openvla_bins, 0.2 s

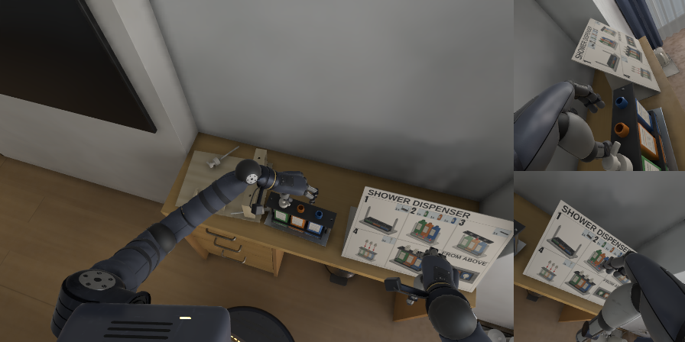R 383 255 805, 6 46 89, 42 -81 40, 96, tips 15 -12 123, 21 106 124, 4 106 125, -13 107 122, -28 104 102. L 135 90 1050, 31 44 84, -95 12 29, 51, tips 10 -14 124, 24 -80 125, 7 -81 126, -10 -40 66, -22 -39 60. Base. Camera 1995, -6 -46 -89

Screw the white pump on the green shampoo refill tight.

128 128 128 128 128 128 255 128 128 128 128 128 128 128 128 128 128 128 128 128 128 128 123 129 120 129 128 126 132 130 126 128 128 128 128 128 128 128 128 128 128 128 128 128 128 128 128
